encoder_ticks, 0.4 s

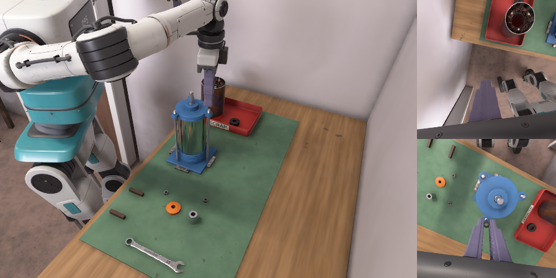R joints 111 29 -101 86 -72 90 -115, 500 -136 255, 0 0 -100, 16 99 0, 12. L joints 128 59 -107 112 -66 98 45, 392 274 302, 0 0 -100, -12 -99 0, 0. Torso joints 384. Base. Camera 471 -867 737, 3 76 -65, 100 -2 2
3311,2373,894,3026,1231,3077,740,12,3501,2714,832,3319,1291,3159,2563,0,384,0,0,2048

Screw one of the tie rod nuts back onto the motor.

3288,2378,885,3040,1212,3052,746,0,3501,2714,832,3319,1291,3159,2563,0,384,0,0,2048
